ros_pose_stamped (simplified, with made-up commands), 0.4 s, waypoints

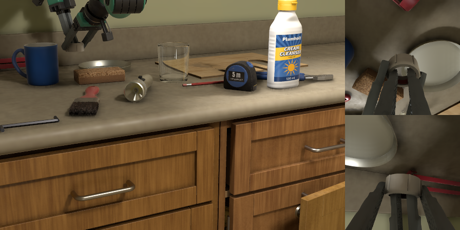R 369 143 1134, 37 65 -66, -86 52 3, 54. L 369 148 1146, -5 -30 -95, 100 -5 -4, 15. Base. Camera -1047 -599 1349, 92 28 -27, 29 -96 0
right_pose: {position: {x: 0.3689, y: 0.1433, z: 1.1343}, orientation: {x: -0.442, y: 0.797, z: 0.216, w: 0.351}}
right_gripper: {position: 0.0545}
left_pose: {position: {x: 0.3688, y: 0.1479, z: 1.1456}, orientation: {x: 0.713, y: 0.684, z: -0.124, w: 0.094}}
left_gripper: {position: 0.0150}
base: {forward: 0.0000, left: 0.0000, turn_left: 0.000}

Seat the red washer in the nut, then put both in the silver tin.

right_pose: {position: {x: 0.3726, y: 0.1395, z: 1.1314}, orientation: {x: -0.445, y: 0.796, z: 0.215, w: 0.351}}
right_gripper: {position: 0.0445}
left_pose: {position: {x: 0.3725, y: 0.1442, z: 1.1420}, orientation: {x: 0.711, y: 0.685, z: -0.125, w: 0.096}}
left_gripper: {position: 0.0180}
base: {forward: -0.0005, left: -0.0010, turn_left: -0.001}
